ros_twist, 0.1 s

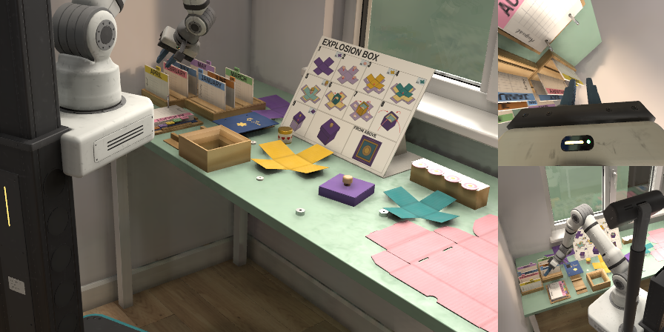R 592 163 145, 22 70 -68, -59 65 49, 20. Base. Camera -1118 -1030 713, 81 43 -40, 47 -88 3

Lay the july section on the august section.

twist: {linear: {x: 0.149, y: -0.001, z: 0.028}, angular: {x: -0.53, y: -0.27, z: 0.52}}
gripper: {position: 0.020}
cmd_vel: {linear: {x: 0.000, y: 0.000}, angular: {z: 0.00}}
